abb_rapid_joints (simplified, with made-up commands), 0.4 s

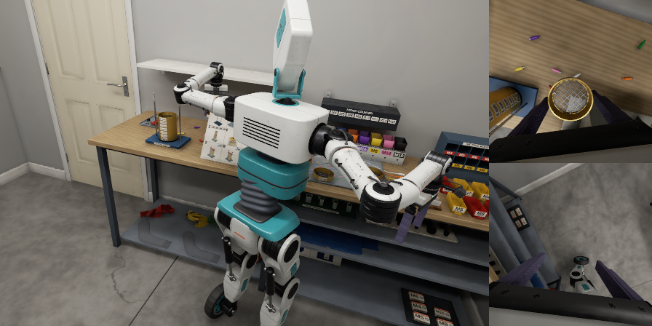R joints 94 137 -87 130 -89 96 -89, 130 -522 113, 0 0 -100, -99 13 0, 128. L joints 98 99 -81 89 -91 106 -142, 302 621 177, 0 0 -100, 75 -66 0, 104. Torso joints 388. Base. Camera -870 -610 750, 68 57 -46, 67 -74 7
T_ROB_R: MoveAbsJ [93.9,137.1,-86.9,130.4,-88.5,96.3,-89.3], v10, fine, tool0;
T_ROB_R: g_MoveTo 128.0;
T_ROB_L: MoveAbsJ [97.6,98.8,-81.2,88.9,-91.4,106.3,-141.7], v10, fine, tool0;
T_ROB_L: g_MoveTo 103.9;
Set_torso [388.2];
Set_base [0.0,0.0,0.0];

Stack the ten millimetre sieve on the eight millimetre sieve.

T_ROB_R: MoveAbsJ [93.8,137.1,-87.0,130.3,-88.5,96.2,-89.4], v10, fine, tool0;
T_ROB_L: MoveAbsJ [90.3,112.4,-73.1,90.2,-90.0,107.3,-141.6], v300, fine, tool0;
T_ROB_L: g_MoveTo 92.6;
